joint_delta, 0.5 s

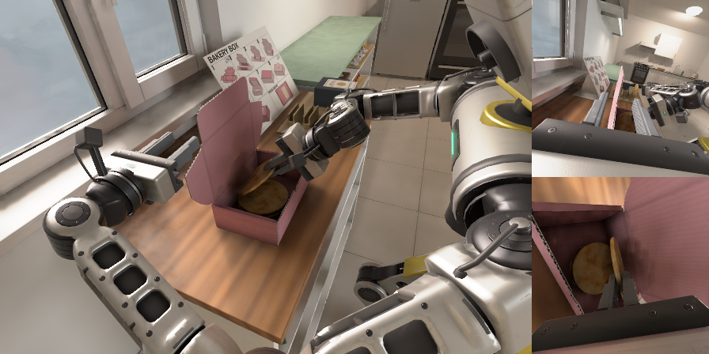R joints 70 13 -74 122 25 -111 172, 440 6 114, 76 3 -65, 65 2 76, 10. L joints 64 45 -41 71 146 -76 112, 533 168 262, 4 -100 0, -100 -4 2, 43. Torso joints 281. Base. Camera 199 489 525, 37 -69 -63, -90 -43 -5

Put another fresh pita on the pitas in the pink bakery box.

R471497535460564507475533 B500500500
